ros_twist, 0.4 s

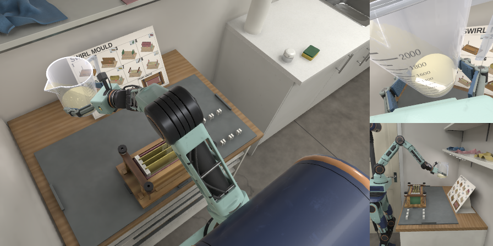R 720 144 260, 78 45 -44, 50 -87 0, 127. Base. Camera -1 267 1052, 42 -39 -82, -60 -80 8

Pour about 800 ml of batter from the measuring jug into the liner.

twist: {linear: {x: 0.098, y: 0.200, z: -0.012}, angular: {x: 0.01, y: 0.01, z: -0.48}}
gripper: {position: 0.118}
cmd_vel: {linear: {x: 0.000, y: 0.000}, angular: {z: 0.000}}
